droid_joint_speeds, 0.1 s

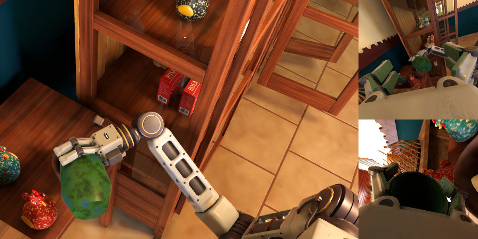R joints 17 1 9 104 70 -79 -139, 640 -129 183, 47 87 -16, -19 -7 -98, 95. L joints 17 40 3 126 -68 65 -39, 480 140 379, 22 -97 -7, -97 -22 -6, 112. Torso joints 182. Camera 290 296 1178, 15 -58 -80, -87 -46 17

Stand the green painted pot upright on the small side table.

[0.15, 0.20, -0.09, 0.17, -0.43, 0.16, -0.04, 0.38, 0.00, 0.00, 0.00, 0.00, 0.00, 0.00, 0.00, 0.00, 0.000]
